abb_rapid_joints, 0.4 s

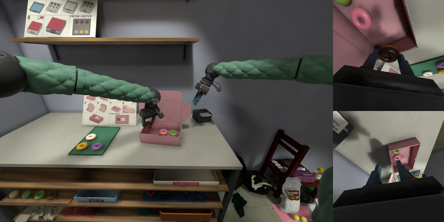R joints -33 116 33 98 128 -66 -42, 761 -497 229, 18 36 -91, -86 51 3, 44. L joints 114 2 -117 85 96 -69 95, 826 -199 104, 33 9 -94, -26 97 0, 55. Torso joints 546. Base. Camera 147 -42 509, 84 -35 -42, -39 -92 0
T_ROB_R: MoveAbsJ [-32.9,116.2,33.0,98.3,128.0,-66.5,-42.0], vmax, fine, tool0;
T_ROB_R: g_MoveTo 43.9;
T_ROB_L: MoveAbsJ [114.1,1.9,-116.7,85.3,96.3,-68.7,95.3], vmax, fine, tool0;
T_ROB_L: g_MoveTo 55.2;
Set_torso [546.2];
Set_base [0.0,0.0,0.0];

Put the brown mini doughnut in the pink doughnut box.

T_ROB_R: MoveAbsJ [-32.9,116.3,33.0,98.5,127.9,-66.4,-41.8], vmax, fine, tool0;
T_ROB_L: MoveAbsJ [109.0,-3.1,-118.4,78.6,94.2,-66.4,94.4], vmax, fine, tool0;
T_ROB_L: g_MoveTo 55.1;
Set_base [0.0,0.1,0.0];
